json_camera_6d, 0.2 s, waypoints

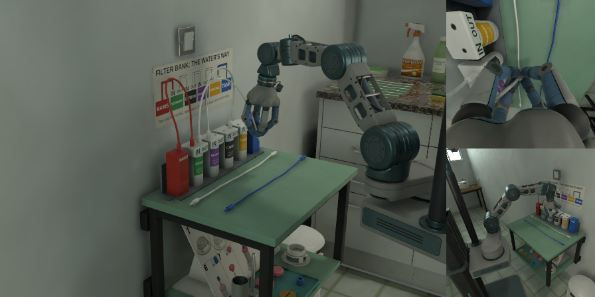R 113 -58 1831, -15 92 37, 17 39 -90, 8, tips 0 -15 156, 14 0 156, 0 12 157, -14 0 157. Camera 719, 1 -94 -34
{"arm": {"position": [0.113, -0.058, 1.831], "rotation": [0.973, 0.070, 0.218, 0.175, 0.389, -0.905], "gripper": 0.008, "thumb": [0.000, -0.015, 0.156], "index": [0.014, 0.000, 0.156], "middle": [0.000, 0.012, 0.157], "ring": [-0.014, 0.000, 0.157]}}

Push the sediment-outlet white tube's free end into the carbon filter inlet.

{"arm": {"position": [0.086, -0.090, 1.817], "rotation": [0.928, 0.170, 0.331, 0.205, 0.508, -0.837], "gripper": 0.000, "thumb": [0.000, 0.011, 0.139], "index": [-0.022, -0.001, 0.128], "middle": [0.000, -0.025, 0.127], "ring": [0.024, -0.001, 0.128]}}
